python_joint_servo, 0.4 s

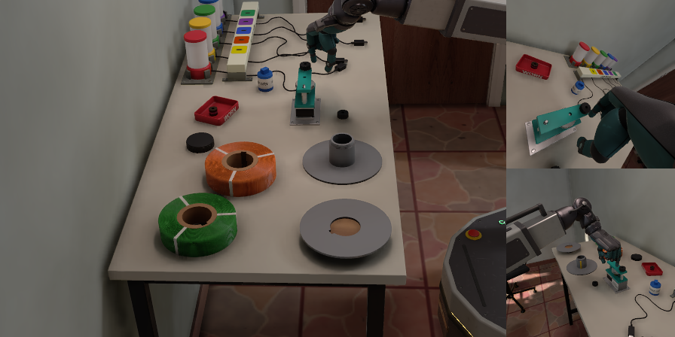R joints -9 106 81 -34 -90 64, 654 0 128, 2 0 -100, 51 -86 1, 21, tips 14 19 121, 15 75 122, 7 34 80, -9 31 74, -18 31 65. Torso joints 489. Base. Camera 756 1606 954, 4 -82 -57, -100 0 -6
arm.servo_j([-0.163, 1.855, 0.081, -0.599, -1.571, 1.114])
arm.gripper.move(0.021)
arm.move_thumb(0.014, 0.019, 0.121)
arm.move_index(0.015, 0.075, 0.122)
arm.move_middle(0.007, 0.034, 0.080)
arm.move_ring(-0.009, 0.031, 0.074)
arm.move_little(-0.018, 0.031, 0.065)
torso.move(0.489)
base.move(0.000, 0.000, 0.000)

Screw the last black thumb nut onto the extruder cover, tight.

arm.servo_j([-0.264, 1.766, 0.050, -0.635, -1.632, 1.345])
arm.gripper.move(0.022)
arm.move_thumb(0.015, 0.018, 0.121)
arm.move_index(0.015, 0.076, 0.123)
arm.move_middle(0.007, 0.036, 0.084)
arm.move_ring(-0.009, 0.031, 0.078)
arm.move_little(-0.018, 0.031, 0.069)
